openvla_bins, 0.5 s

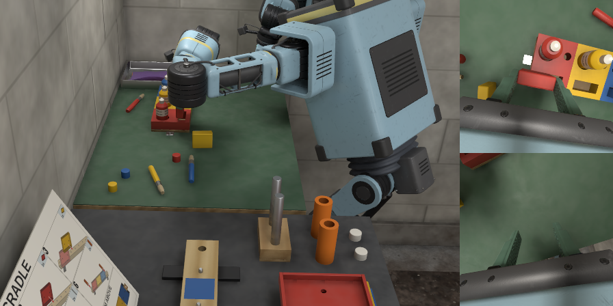R 77 -241 1916, -29 81 51, 15 -49 86, 54. L -150 -161 1836, -37 80 47, 0 -50 86, 58. Base. Camera 898, 3 -86 -50

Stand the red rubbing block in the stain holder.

128 128 128 128 128 128 126 129 124 156 128 128 128 127 128 128 128
